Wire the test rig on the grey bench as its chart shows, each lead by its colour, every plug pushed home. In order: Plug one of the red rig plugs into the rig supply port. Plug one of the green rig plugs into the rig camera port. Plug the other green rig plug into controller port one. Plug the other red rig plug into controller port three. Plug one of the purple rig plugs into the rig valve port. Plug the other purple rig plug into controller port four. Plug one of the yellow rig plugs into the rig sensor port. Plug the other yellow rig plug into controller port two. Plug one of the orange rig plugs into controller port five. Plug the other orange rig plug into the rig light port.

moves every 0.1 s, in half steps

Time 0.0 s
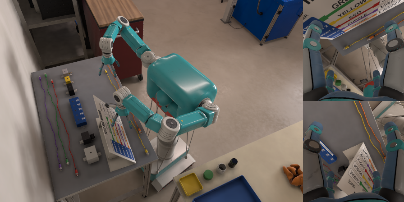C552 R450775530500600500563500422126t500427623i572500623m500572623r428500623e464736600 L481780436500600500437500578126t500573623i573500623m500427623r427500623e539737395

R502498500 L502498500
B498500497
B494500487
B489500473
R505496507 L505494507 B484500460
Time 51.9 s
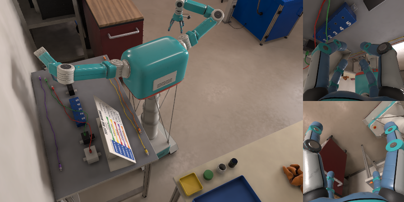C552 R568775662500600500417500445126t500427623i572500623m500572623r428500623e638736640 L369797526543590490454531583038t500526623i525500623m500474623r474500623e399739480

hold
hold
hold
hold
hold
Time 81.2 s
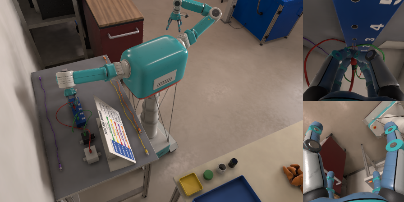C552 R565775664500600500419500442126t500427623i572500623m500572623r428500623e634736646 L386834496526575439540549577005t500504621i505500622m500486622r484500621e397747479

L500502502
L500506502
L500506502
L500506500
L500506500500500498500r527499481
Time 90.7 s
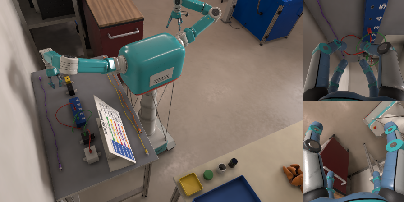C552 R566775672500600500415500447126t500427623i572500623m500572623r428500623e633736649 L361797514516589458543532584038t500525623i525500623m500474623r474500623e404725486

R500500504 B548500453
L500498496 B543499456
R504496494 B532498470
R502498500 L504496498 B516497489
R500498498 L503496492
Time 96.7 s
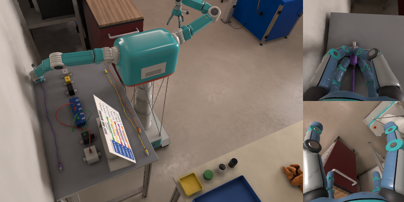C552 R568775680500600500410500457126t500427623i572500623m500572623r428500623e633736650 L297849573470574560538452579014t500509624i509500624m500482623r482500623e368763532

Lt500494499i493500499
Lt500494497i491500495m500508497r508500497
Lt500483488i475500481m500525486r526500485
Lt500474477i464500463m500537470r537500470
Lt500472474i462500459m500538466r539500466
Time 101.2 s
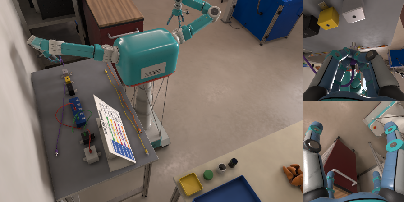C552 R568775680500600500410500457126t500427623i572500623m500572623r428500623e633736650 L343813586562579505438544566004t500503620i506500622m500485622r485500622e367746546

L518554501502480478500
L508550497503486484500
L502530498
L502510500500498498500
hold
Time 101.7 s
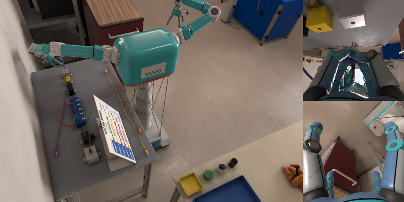C552 R568775680500600500410500457126t500427623i572500623m500572623r428500623e633736650 L344822587568572512437549561004t500503620i506500622m500485622r485500622e365753549

hold
hold
hold
L500498498
L498506498
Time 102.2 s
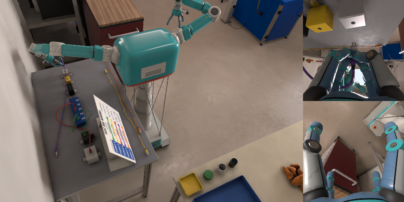C552 R568775680500600500410500457126t500427623i572500623m500572623r428500623e633736650 L344822586568572512437549561004t500503620i506500622m500485622r485500622e365753549

L496522496
L496534496498500498500e498522522
L498536498e498520526
L500528500e499518514
L500516498
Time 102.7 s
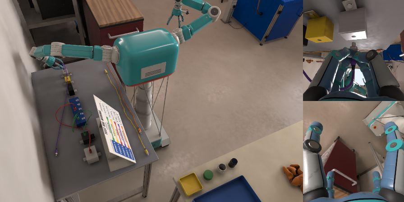C552 R568775680500600500410500457126t500427623i572500623m500572623r428500623e633736650 L343830586569572511438550560004t500503620i506500622m500485622r485500622e365758553

L500506498
hold
hold
L500498500
hold
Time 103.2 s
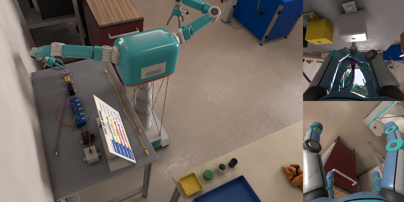C552 R568775680500600500410500457126t500427623i572500623m500572623r428500623e633736650 L343831586568572511438550560004t500503620i506500622m500485622r485500622e365759553

hold
L504504498
L506508500500500498500
L504508500
L502508500
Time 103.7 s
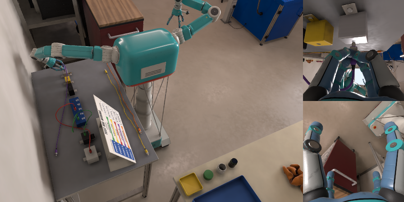C552 R568775680500600500410500457126t500427623i572500623m500572623r428500623e633736650 L344833586569571511438551560004t500503620i506500622m500485622r485500622e365760554

L502506500
L500504498
L500504498r528499480
L502504498t500482486i469500473m501530478r530499478
L502504498t500480483i467500468m501533473r533499474
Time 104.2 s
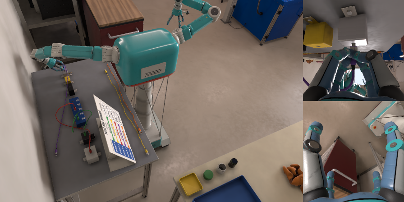C552 R568775680500600500410500457126t500427623i572500623m500572623r428500623e633736650 L344834586569571511438550560004t500503620i506500622m500485622r485500622e365761554

L502502498500500500500t500477480i464500463m501536469r536499469
Lt500476479i463500461m500537467r537500467
hold
L502502498
L502506498
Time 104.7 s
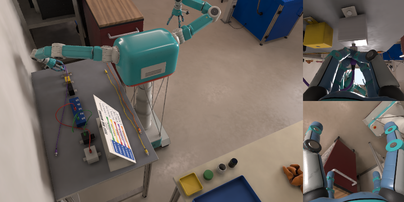C552 R568775680500600500410500457126t500427623i572500623m500572623r428500623e633736650 L344834586569571511438550560004t500502620i506500622m500485622r485500622e365761554

L502510498
L500514498500500498500
L502518498
L502520498
L504520498t500477479
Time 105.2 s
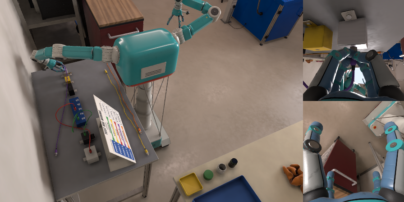C552 R569775680500600500410500457126t500427623i572500623m500572623r428500623e633736650 L344836586570570512439551561004t500502620i506500622m500485622r485500622e365764555

L502514498
hold
L502510498
L502504498
hold
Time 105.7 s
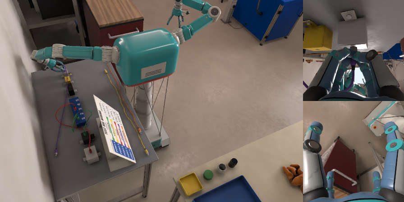C552 R568775680500600500410500457126t500427623i572500623m500572623r428500623e633736650 L344836586570570512439551560004t500502620i506500622m500485622r485500622e365764555

hold
hold
L502502498t500487491i477500484m500522487r522500487
L504500500500500500500t500499500i499500500m500501500r501500500
Lt500502500i501500500m500499500r499500500
L502500500t500503500i502500499m500498500r498500500
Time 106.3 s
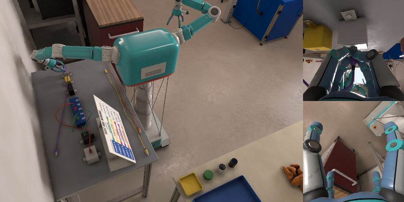C552 R568775680500600500410500457126t500427623i572500623m500572623r428500623e633736650 L344836586570571512439551560009t500505621i509500624m500482623r483500623e365763555

Lt500503499i502500498m500497499r498500499
L498496498t500511501i510500500m500493500r492500500
L486482497t500517502i515500500m500485500r485500500
L471462494t500516502i514500501r486500501
L465434495t500510501m500494500r494500500
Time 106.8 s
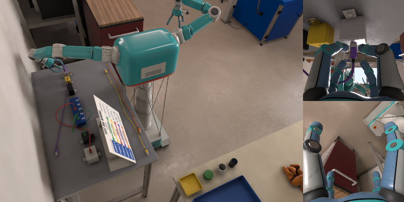C552 R568775680500600500410500457126t500427623i572500623m500572623r428500623e633736650 L340831586570571512439551560040t500522622i523500623m500469622r469500623e365764556

L469414494500500502500t500505501m500502501r502500501
L486406497499500512500i502500500m500505501r505500501
L504410500496500524500r504500500
L520410500494502531500m500503500r503500500
L528406502495502533500
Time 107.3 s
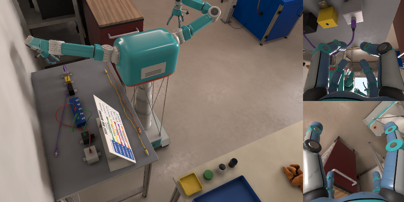C552 R568775680500600500410500457126t500427623i572500623m500572623r428500623e633736650 L339808585556582509431541559039t500525623i525500623m500474623r474500623e367746545

L530416504496500530500
L528438504498500524500
L520464502499500514500
L510484501
hold
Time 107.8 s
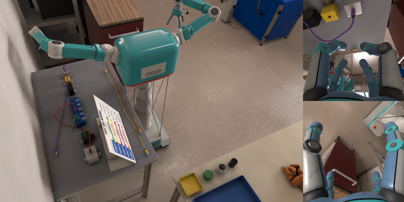C552 R568775680500600500410500457126t500427623i572500623m500572623r428500623e633736650 L344797586543590508425531559038t500525623i525500623m500474623r474500623e372739532

L500498500
hold
hold
hold
L502498498
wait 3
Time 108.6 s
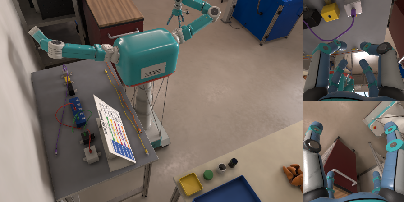C552 R568775680500600500410500457126t500427623i572500623m500572623r428500623e633736650 L344797586544590508425531559038t500525623i525500623m500474623r474500623e372739532

B505500503
B519500511
B533501522
L495504508 B541501528
B542500528
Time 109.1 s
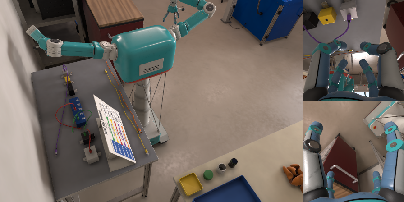C552 R558775694500600500412500453126t500427623i572500623m500572623r428500623e624736666 L338797590543590510423531555038t500525623i525500623m500474623r474500623e368739536

L502496496 B534500523
B518501512
L504496494 B503502507
B494502517
L504496494 B489502534
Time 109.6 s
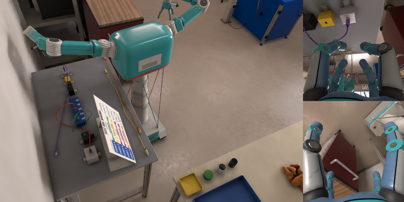C552 R549775703500600500415500447126t500427623i572500623m500572623r428500623e616736680 L336797587543590512420531551038t500525623i525500623m500474623r474500623e368739535

R498498500 L500498496 B483502550
R496498502 B478502564
L502496494 B475503576
R502498498 B474504585
R498498500 L500498498 B473505593
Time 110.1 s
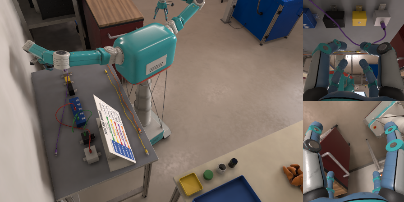C552 R537775701499600500425500434126t500427623i572500623m500572623r428500623e607736691 L347797550540590519412531536038t500525623i525500623m500474623r474500623e388739505

B475505595
B479506589
B483508578
B489509562
L499500504 B495509544
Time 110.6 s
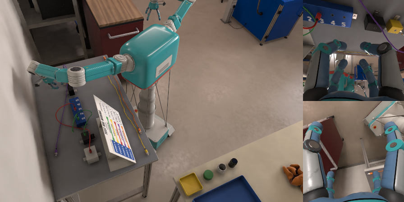C552 R520775698500600500441500420126t500427623i572500623m500572623r428500623e591736702 L366797510535590528406531517038t500525623i525500623m500474623r474500623e416739475

L498498504
R502500501 L497498505
R504498502 L497498505
hold
L504496497
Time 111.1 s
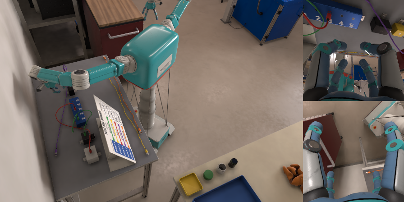C552 R515775698500600500444500417126t500427623i572500623m500572623r428500623e586736705 L369797504534590529406531513038t500525623i525500623m500474623r474500623e421739471

hold
hold
hold
hold
L499496479496494505500 B500500500
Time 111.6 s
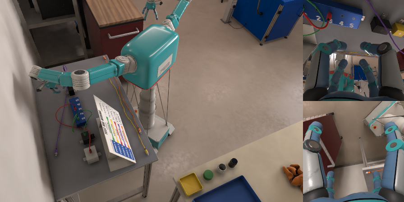C552 R515775698500600500444500417126t500427623i572500623m500572623r428500623e586736705 L370797504534590529406531513038t500525623i525500623m500474623r474500623e421739471

L494496457491486509500
L492494434489480514500
L486494422486476515500
L485494417481474515500
L485494415480474515500
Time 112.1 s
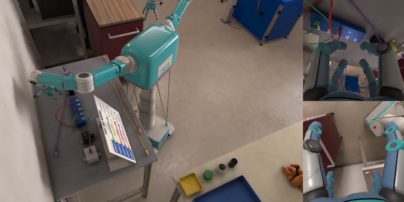C552 R515775698500600500444500417126t500427623i572500623m500572623r428500623e587736705 L366797487518596522402520492038t500525623i525500623m500474623r474500623e428739465

L488494414480474515500
L487494416480474515500
L489496417478474514500
L494498417479474512500
L498498417478472509500
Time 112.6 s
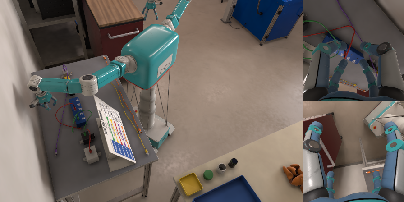C552 R515775698500600500444500417126t500427623i572500623m500572623r428500623e586736705 L363796464502600506406504466038t500525623i525500623m500474623r474500623e434739461

L502500419476472508500
L503502419476474508500
L508502419477474507500
L512504419477474507500e513506491
L517506419475474506500
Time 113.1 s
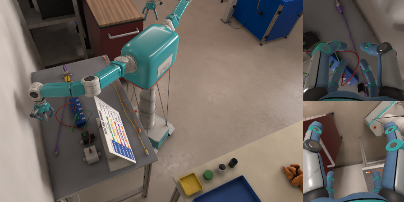C552 R515775698500600500444500417126t500427623i572500623m500572623r428500623e586736705 L365797441497599484418489444038t500525623i525500623m500474623r474500623e437739460

L518512426476474504500
L520518432475472501500
L515526441475474501500
L513536451476474499500
L512546461477474498500
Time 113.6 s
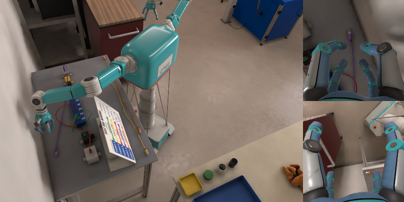C552 R515775698500600500444500417126t500427623i572500623m500572623r428500623e586736705 L369803424502592462434473430038t500525623i525500623m500474623r474500623e436739460

L509552471475474497500
L506560478475474497500
L504568487476472495500
L503576495477472493500
L500580500478474491500
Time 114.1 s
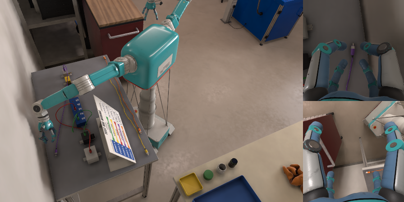C552 R515775698499600500444500417126t500427623i572500623m500572623r428500623e586736705 L371820418518581444451459423038t500525623i525500623m500474623r474500623e423745467

L501568503483480494500
L502548501488486497500
L503524499495492497500
hold
hold
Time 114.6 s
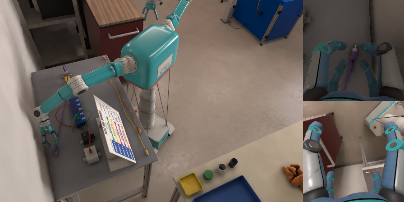C552 R515775698500600500444500417126t500427623i572500623m500572623r428500623e586736705 L371831418528575440458453422038t500525623i525500623m500474623r474500623e413754474

hold
hold
hold
L499496502
hold
